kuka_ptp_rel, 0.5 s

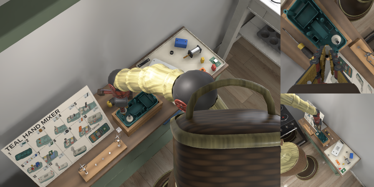R joints -30 8 34 100 0 37 138, 470 251 161, 1 0 -100, -95 31 -1, 9. Torso joints 312. Base. Camera -38 339 1439, 39 -13 -91, -33 -94 -1

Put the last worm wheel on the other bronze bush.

PTP_REL {A1 -0.05, A2 0.69, A3 0.39, A4 -0.23, A5 -0.01, A6 -0.85, A7 0.05}
GRIP(6.1)
